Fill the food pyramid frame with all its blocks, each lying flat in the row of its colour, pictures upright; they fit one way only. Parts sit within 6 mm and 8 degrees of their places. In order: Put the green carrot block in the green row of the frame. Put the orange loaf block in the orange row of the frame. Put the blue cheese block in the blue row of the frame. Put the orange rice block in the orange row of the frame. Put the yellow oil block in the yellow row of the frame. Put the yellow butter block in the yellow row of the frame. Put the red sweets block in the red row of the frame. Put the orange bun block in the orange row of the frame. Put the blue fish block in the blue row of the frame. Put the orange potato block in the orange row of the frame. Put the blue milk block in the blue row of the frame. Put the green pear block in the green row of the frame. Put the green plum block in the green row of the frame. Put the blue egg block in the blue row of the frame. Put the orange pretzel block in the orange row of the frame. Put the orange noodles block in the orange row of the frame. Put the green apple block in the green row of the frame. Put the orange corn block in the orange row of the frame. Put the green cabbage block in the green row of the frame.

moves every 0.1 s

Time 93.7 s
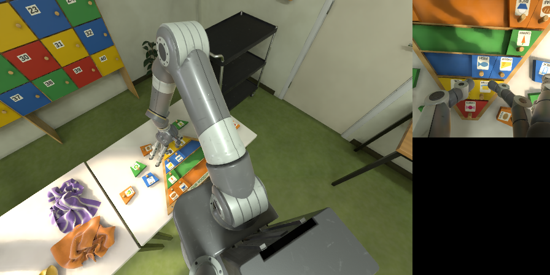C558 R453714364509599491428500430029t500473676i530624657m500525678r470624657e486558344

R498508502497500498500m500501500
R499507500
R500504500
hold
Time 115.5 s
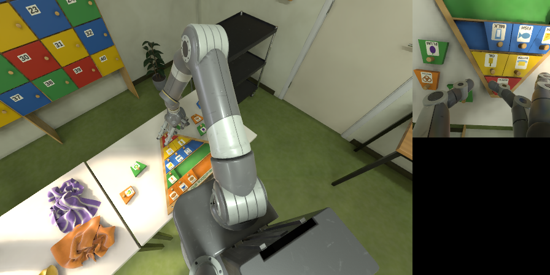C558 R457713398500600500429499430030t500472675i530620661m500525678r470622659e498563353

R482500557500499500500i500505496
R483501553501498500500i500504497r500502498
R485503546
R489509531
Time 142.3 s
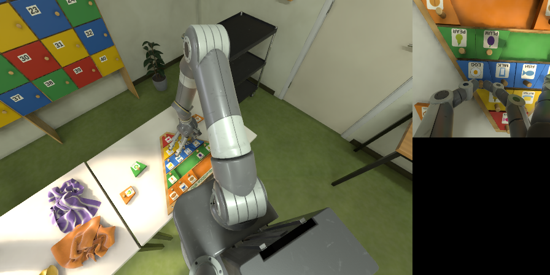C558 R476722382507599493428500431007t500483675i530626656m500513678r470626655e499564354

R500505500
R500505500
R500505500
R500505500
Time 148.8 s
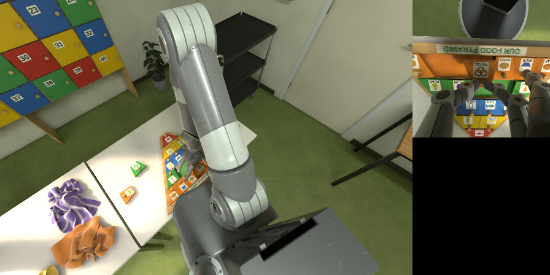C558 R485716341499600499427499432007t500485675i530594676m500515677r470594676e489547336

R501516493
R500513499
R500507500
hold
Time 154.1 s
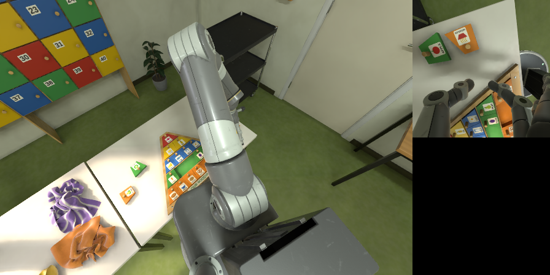C558 R531713397500600500549500413030t500472676i530624657m500525678r470625657e490564351

R533501542500472500500
R529503537500475500500
R520509525501484500500
R510513513502492500500
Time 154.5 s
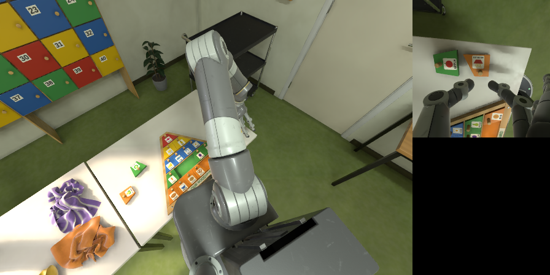C558 R541716410500600499573500432030t500472676i530624657m500525678r470625657e500572359

R503514504
R500511501
R500506500
hold
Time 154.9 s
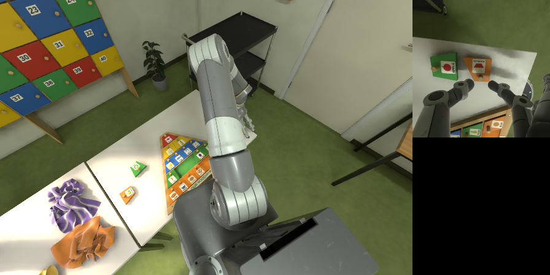C558 R542720411500600500574500433030t500472676i530624657m500525678r470625657e502575361

R499500499500500500500
hold
hold
hold
R501504500t500505500m500496500
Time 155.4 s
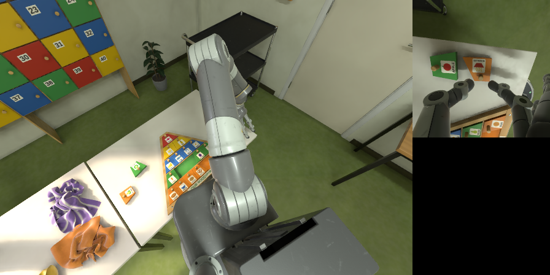C558 R542720411500600500574500433030t500472676i530624657m500525678r470625657e501575361

R501510501
R501514501m500496500
R500514501t500504500m500496500
R500510501t500504500m500496500
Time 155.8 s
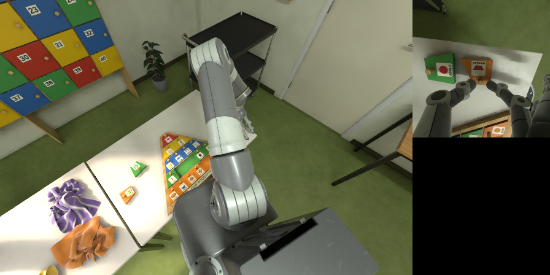C558 R542725411500600500574500433020t500477676i530624657m500521678r470625657e502579363

R501506500t500504500m500496500
R501503500t500504500m500496500
Rt500504500m500496500
Rt500504500m500496500
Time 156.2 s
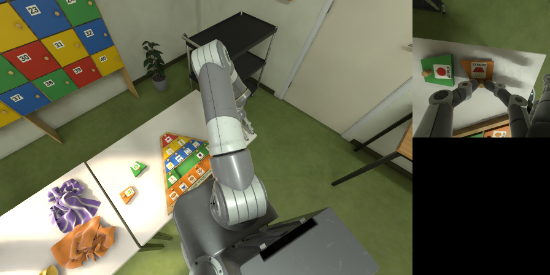C558 R542727411500600500574500433011t500482676i530624657m500516678r470625657e503581364

Rt500499500m500499500
Rt500507497i500497503m500488495r500498501
Rt500515494i500495505m500477489r500495504
R499499500t500521490i500493506m500469483r500493506
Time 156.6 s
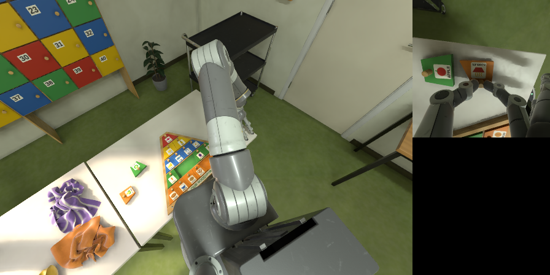C558 R542727411500600500574500433007t500483675i530622660m500514677r470621660e503581364

R500493500i500492506m500470484r500492506
R500485499t500520490i500492506r500492506
R498477496500503500500t500520491i500492506r500492506
R494473491500508500500i500492505r500492505
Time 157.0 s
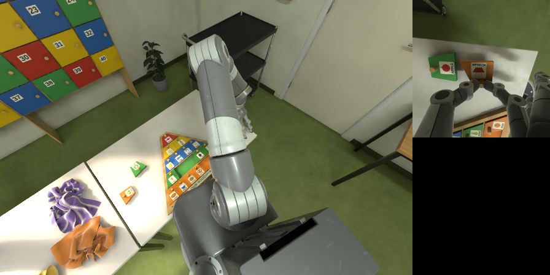C558 R541719410500600500572501430007t500484675i530612667m500514677r470612667e501576362

R485476479499520499500i500492505r500492505
R477482467499531499500i500492505r500492505
R470491460500537500500i500492505m500469484r500492505
R469497456500541500500i500492504r500492504
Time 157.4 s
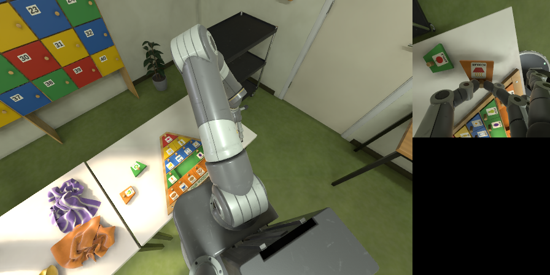C558 R531713395500600501531501405007t500484675i530602673m500514677r470602673e492566353

R469500454499543500500
R468500454498543500500
R468500454498543500500i500496501r500497501
R468500455499542500500
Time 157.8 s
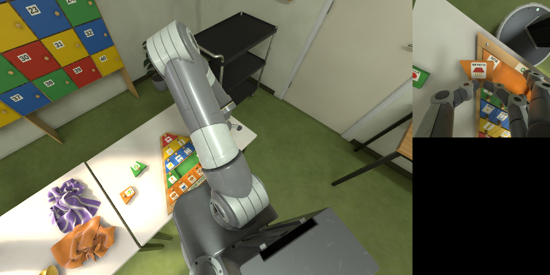C558 R517713375500600499465499406007t500484675i530596676m500514677r470596676e481559343

R471502458499539500500
R475504464499534501500
R483510475499523501500
R491516487499512500500
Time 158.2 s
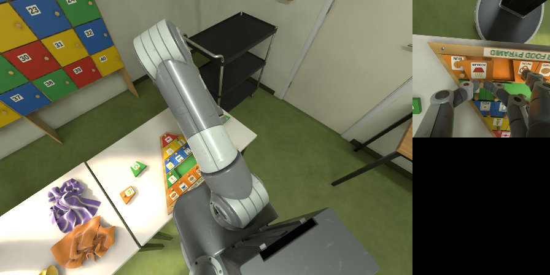C558 R507716362499600499429499430007t500484675i530594676m500514677r470595676e476556337

R497517495
R499513499
R500506499
hold
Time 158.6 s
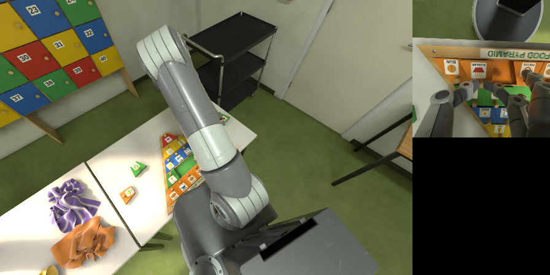C558 R507721361499600499427499431007t500484675i530594676m500514677r470595676e475560341

hold
hold
R501501501501501500500
R502502501501502499500
R502503500
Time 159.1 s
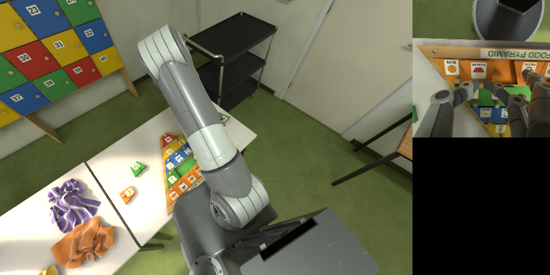C558 R507721361500600499426499432007t500484675i530594676m500514677r470595676e476560341

R500504500
R500504500501500500500
R500505501
R500505500
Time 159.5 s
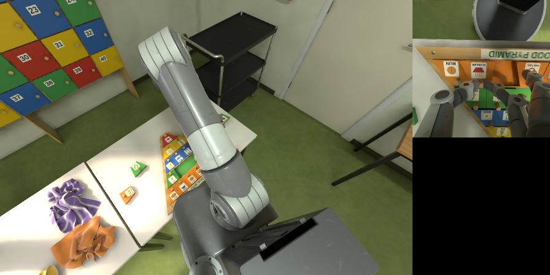C558 R507723361500600500426500433007t500484675i530594676m500514677r470595676e475562342

R500505501
R501504501
hold
hold
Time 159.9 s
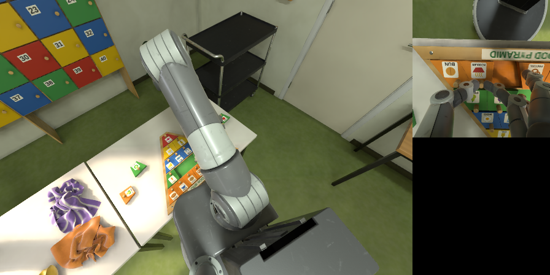C558 R508725361500600500426500432007t500484675i530594676m500514677r470595676e475564343

R500500500
hold
Rt500512495m500481492
R500501500t500502499m500496499
Rt500499500m500501500
Rt500498500m500502500
R500499500t500497500m500503500
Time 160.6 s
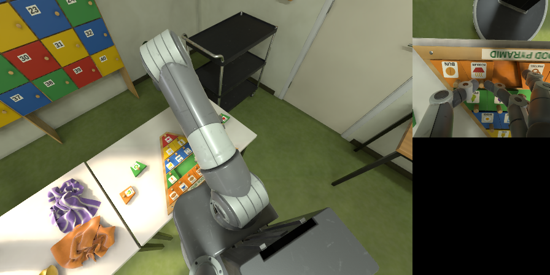C558 R508725361500600500426500432010t500483675i530594676m500516678r470595676e475564344

R500493500t500493500i500506498m500506500r500505497
R501485501t500490500i500518491m500509500r500516491
R501479505t500492500i500520489r500517491
R503477515i500518488r500520487e499486487
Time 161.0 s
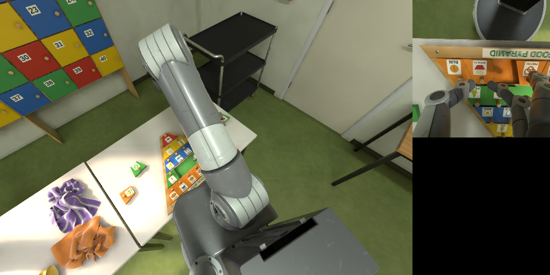C558 R508719362500600501426500432027t500474675i530609669m500524678r470608669e477559340

R506481530500499500500i500514490r500515489
R509487543i500510492
R511494551499499500500r500506495
R512499554499498500500
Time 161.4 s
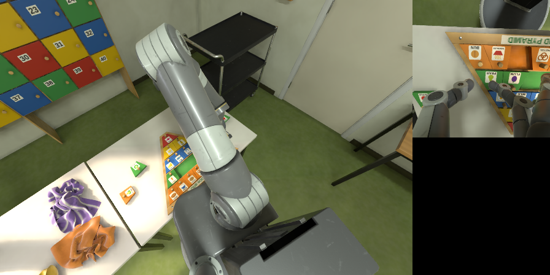C558 R511713379500600500427500431030t500472675i530623658m500526678r470623658e476560341

R512501556500498500500i500502499
R513500556501498500500t500500501r500501499
R512500555
R512500555501498500500
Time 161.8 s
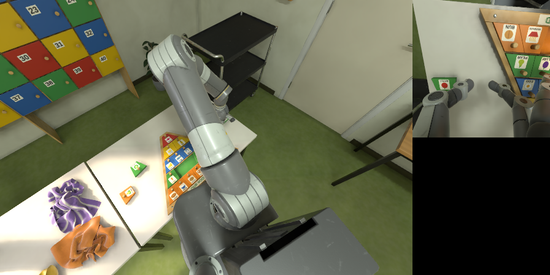C558 R517713404500600499429499429031t500472676i530624658m500526678r470624657e478571350

R512500555
R511500554501499500500i500501499
R511502550501498500500
R509505541
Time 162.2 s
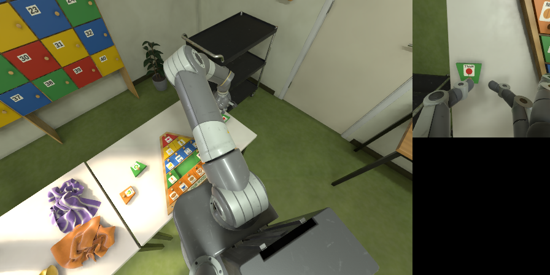C558 R522713427500600499431499427031t500472676i530623658m500526678r470624657e485583359

R505511525i500502498
R502514512
R500513504
R500510501
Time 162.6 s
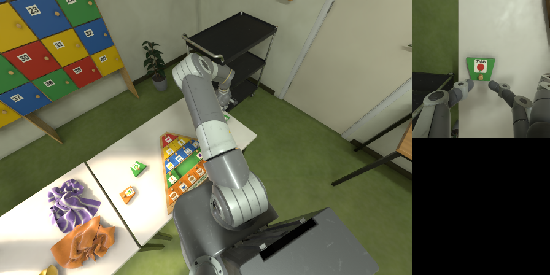C558 R523719435500600499432499427031t500472676i530623659m500526678r470624657e488591364

hold
hold
hold
hold
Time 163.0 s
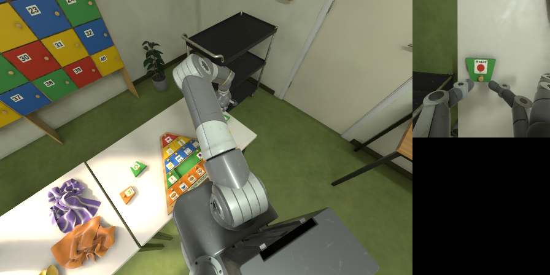C558 R523720435500600500432500427031t500472676i530623659m500526678r470624657e488592364

R500505500t500506500i500502498m500496501
R500510500
R500514500t500506500m500495500
R500514500t500506500m500494500
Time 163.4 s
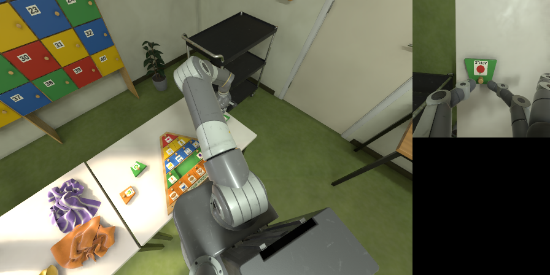C558 R523724435500600500432500427022t500477676i530622659m500522679r470624657e488594365

R500511500t500506500m500494500
R500506500t500506500m500494500
R500503500t500506500m500494500
Rt500506500m500497500
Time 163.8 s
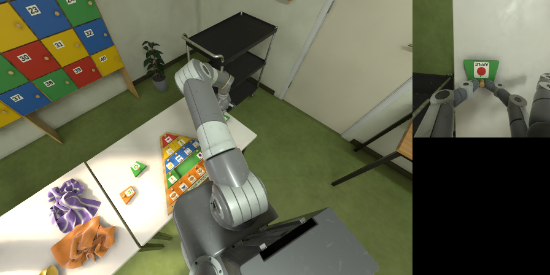C558 R523727435500600500432500427011t500483676i530622659m500517679r470624657e489597365

R499500499t500507497i500501499m500487495r500498502
Rt500514493i500498502m500475488r500494505
Rt500520489i500494505m500466481r500493506
Ri500492506m500467482r500492506
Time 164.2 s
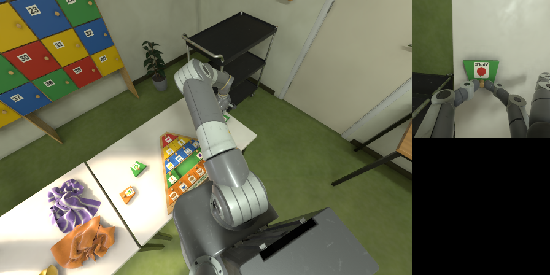C558 R523727435500600500432500427007t500485676i530619662m500515678r470620661e489597365

R500498500t500521490i500492506m500466482r500492506
R500493500i500494504r500492506
R500485500i500498501r500492505
R498477496r500492505
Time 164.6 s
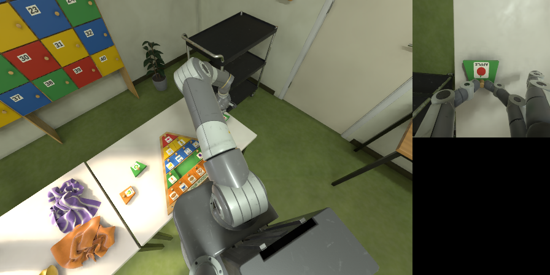C558 R523724434500600500432500427006t500485675i530606672m500515678r470610668e488594364

R494473490i500502498r500492505
R484475476r500492505
R474482462r500492504
R468490453499501500500r500493503
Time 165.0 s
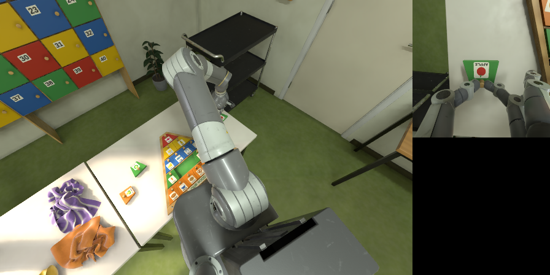C558 R516714425500600501432500427006t500485675i530602674m500515678r470601674e481582357

R466497449
R465500448499501500500r500496502
R464500447
R464500447499501500500
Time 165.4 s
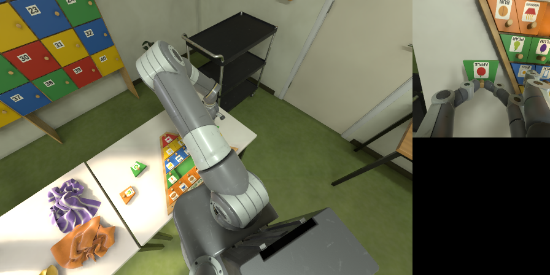C558 R501713402499600500430500428006t500485675i530602674m500515678r470595676e469570344

R465500448e483479470
R466500448499501500500
R465500447
R464500448499501500500
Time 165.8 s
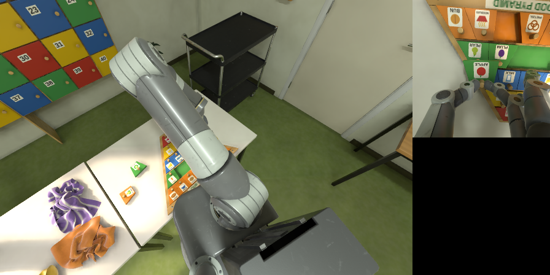C558 R486713378499600500429500429006t500485675i530602674m500515678r470594677e462561330

R464500448498501500500
R465500448498501500500
R466500448499501500500
R468502451
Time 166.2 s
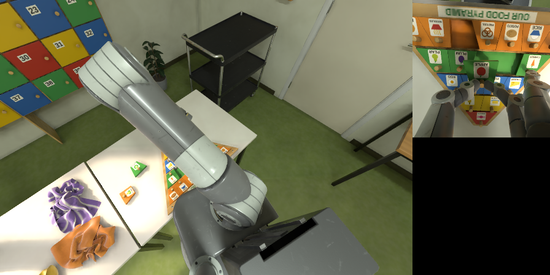C558 R470713355500600499428499431006t500485675i530602674m500515678r470594677e456555315

R472504457499501501500
R481510472
R491515486
R496516495
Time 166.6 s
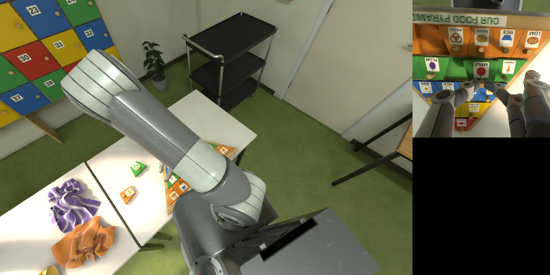C558 R461717342499600499427499431006t500485675i530602674m500515678r470594677e453555310

R499513499
R501507500500500500500
hold
hold
hold
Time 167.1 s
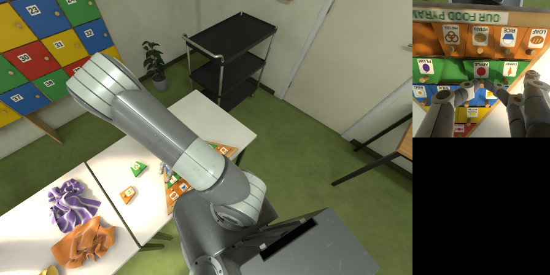C558 R461721342499600499427499431006t500485675i530602674m500515678r470594677e452558312

R501500501500501500500
R501501501501503500500
R501503501
R500504500
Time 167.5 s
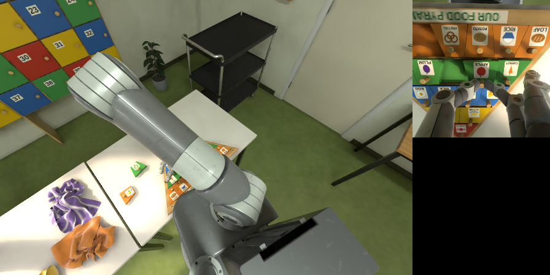C558 R461721342499600500426499433006t500485675i530602674m500515678r470594677e452559313

R500505500
R500505500
R500505500
R499505500
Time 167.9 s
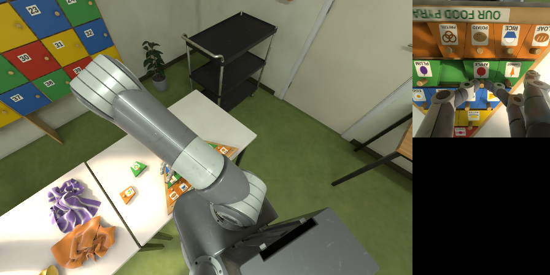C558 R461724342499600500426499433006t500485675i530602674m500515678r470594677e451560314

R499503499
R500501500
R500500500
hold
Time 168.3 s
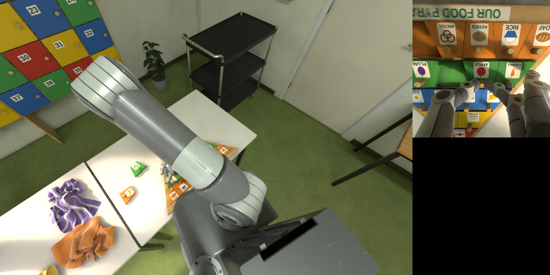C558 R461725342499600500425499433006t500485675i530602674m500515678r470594677e451561315

Rt500517492i500506497m500471485
R500500500t500507497i500502499m500487495
R500501500t500499500i500499500m500501500
Rt500498500m500502500
Rt500497500i500498501m500503500
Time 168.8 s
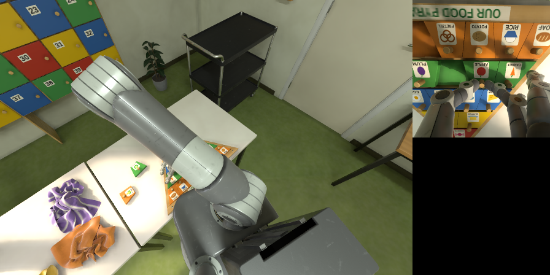C558 R461725342499600500425499433010t500484676i530602674m500517678r470594677e451561315

R500496500t500496500m500503500
R500490500t500489500i500510494m500510500r500513494
R497482498500498500500t500490500i500515490m500508500r500517491
R492477495500495500500i500512492m500505500r500521487
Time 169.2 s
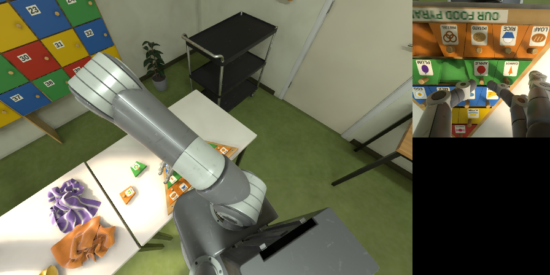C558 R460720342499600500426499432026t500476676i530610669m500524678r470604672e452557312

R480478487500487500500i500508494r500518487
R466484480500478500500i500506495r500513490
R455491474500471499500i500506495r500508493
R450497471500468499500i500505496
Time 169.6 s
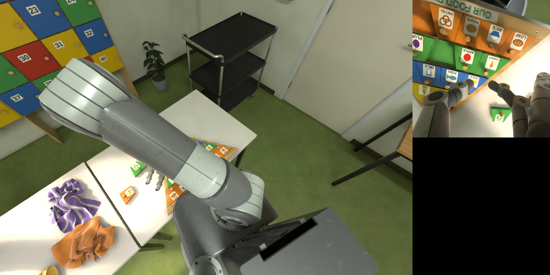C558 R447713334499600499450499413030t500472676i530618663m500526678r470622659e451552297

R448500470500466500500i500505496r500502498
R448501470500466500500i500505496r500502499
R448500470500467500500
R448500470501467500500
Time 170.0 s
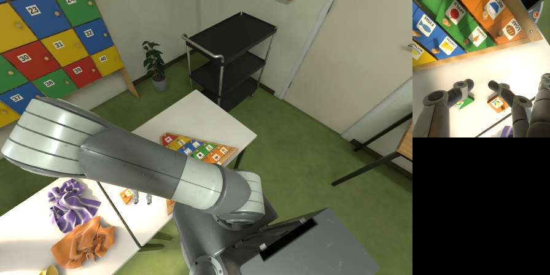C558 R424713320500600499500499400030t500472675i530623658m500526678r470625657e445556281

R449500470501466501500
R449500470500467501500i500501499
R452501472500469500500
R456503474500472500500
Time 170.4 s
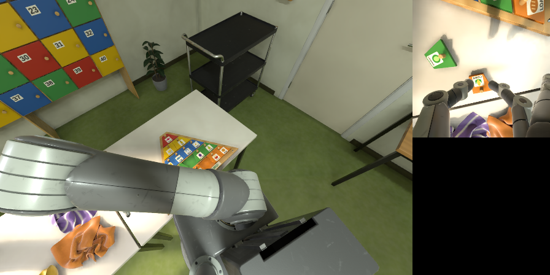C558 R402713307501600500549500413030t500472675i530624657m500526678r470625657e441562269

R469508482500480501500
R483513490500489501500
R493514497500496501500
R498512499
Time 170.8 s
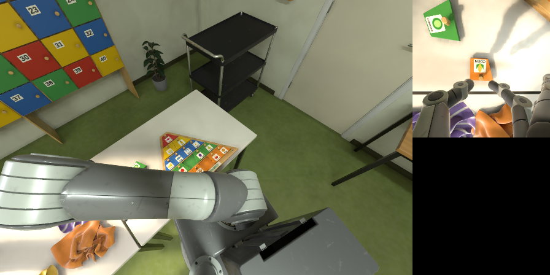C558 R392718302501600501566500425030t500472675i530625657m500526678r470625657e437568267

R501506500499500501500
R501502500
hold
hold
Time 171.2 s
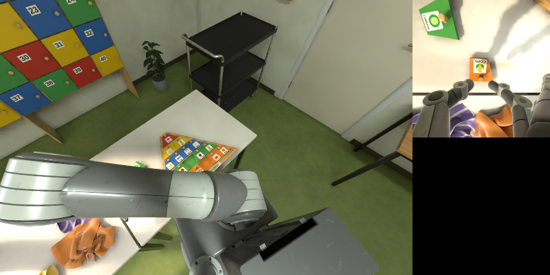C558 R392720302500600500566500425030t500472675i530625657m500526678r470625657e436569268

R501505501t500502501m500497500
R501510501t500504501m500494500
R501513500t500504500
R500514499t500506500m500494500
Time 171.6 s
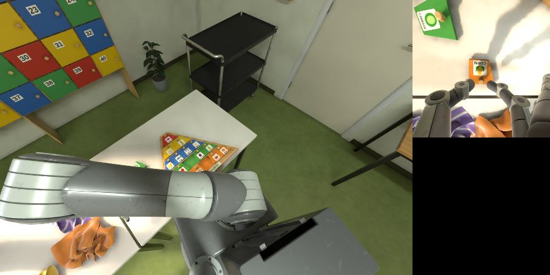C558 R393723302500600500566500425025t500474676i530625657m500522678r470625657e435571269

R500511499t500506500m500494500
R500506500m500494500
Rt500506500m500494500
Rt500506500m500494500
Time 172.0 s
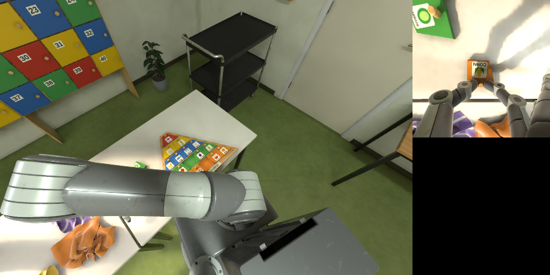C558 R393727302500600500566500425011t500480676i530625657m500515679r470625657e433574270

Rt500501499m500498499
Rt500508497i500497503m500487494r500498502
Rt500516493i500493506m500475487r500494505
Rt500522490i500493506m500467482r500493506
